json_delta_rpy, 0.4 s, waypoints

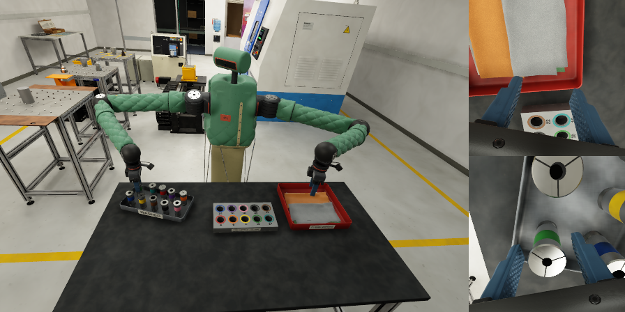R 546 -499 921, 0 1 -100, 98 21 0, 56. L 687 366 1058, 1 0 -100, 97 -26 0, 56. Base. Camera 1454 -88 1747, -83 8 -56, 4 100 7

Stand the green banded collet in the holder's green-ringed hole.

{"right": {"position": {"x": 0.1, "y": -1.6, "z": 0.2}, "rotation": {"roll": -0.3, "pitch": 0.1, "yaw": 0.1}, "grip": 0.14}, "left": {"position": {"x": -0.3, "y": 0.1, "z": 0.1}}, "base": {"forward": -0.2, "left": 0.2, "turn_left": 0.0}}
